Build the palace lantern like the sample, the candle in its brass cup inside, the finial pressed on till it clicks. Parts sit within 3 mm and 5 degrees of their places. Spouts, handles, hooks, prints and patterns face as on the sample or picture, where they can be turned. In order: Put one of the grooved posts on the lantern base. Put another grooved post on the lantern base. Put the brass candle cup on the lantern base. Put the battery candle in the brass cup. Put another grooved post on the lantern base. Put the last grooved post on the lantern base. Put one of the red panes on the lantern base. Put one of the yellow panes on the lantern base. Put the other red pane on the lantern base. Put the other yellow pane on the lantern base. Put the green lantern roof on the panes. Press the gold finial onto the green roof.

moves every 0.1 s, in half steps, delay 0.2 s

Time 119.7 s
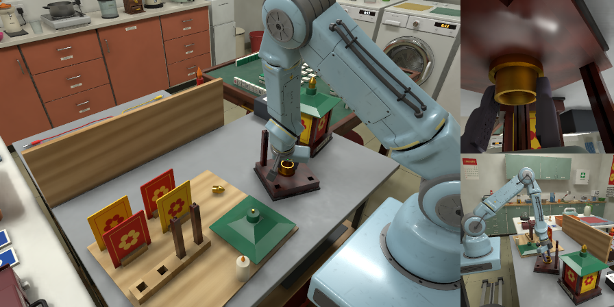C537 R536654440507593537402499521038e528531392

hold
R502502501498500499516
hold
R500500500500500500500
R500500500
R499498502
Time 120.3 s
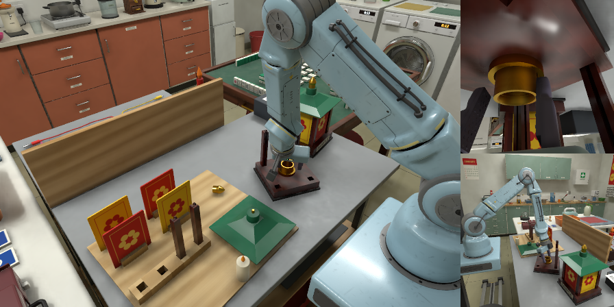C537 R536654440507593536402500521054e528531392

R494496501
R492490501
R494482501
R496466499
R495446494
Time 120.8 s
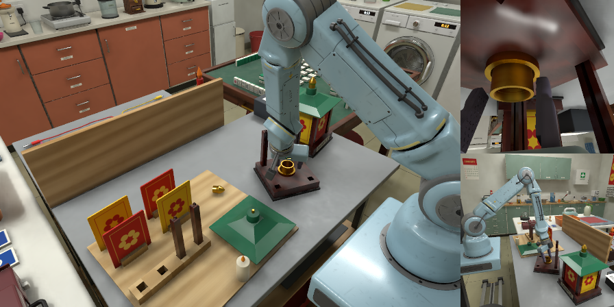C537 R535653440507593537402499521054e528531391

R487436474497500500500
R478442445
R468454421494500501500
R461472406493500500500
R461486403493502500490
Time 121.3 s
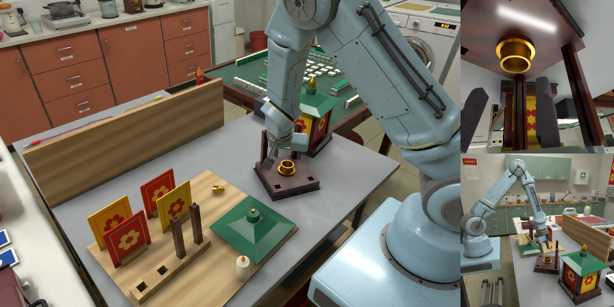C537 R532640435507593535402499521054e532520379

R460494401494502501500
R462498402493500503500
R462500402493500503500
R457500401492500501500
R459502402492502501500
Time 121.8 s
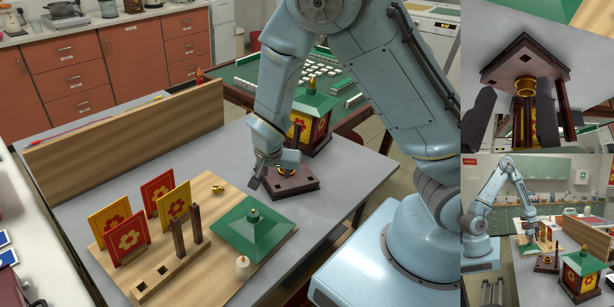C537 R521636405506596529402499522044e531515357

R462502402492502501500
R461500399494500501500
R460500401494500501500
R461502403492500501500e507502449
R463506407492500501500e506504457
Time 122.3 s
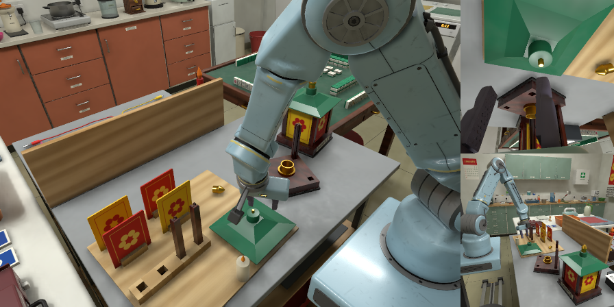C537 R510636378505597523403500523044e531515337

R465512411493500503500
R470522425494500501500
R478530445
R486530468497500500500
R493524485
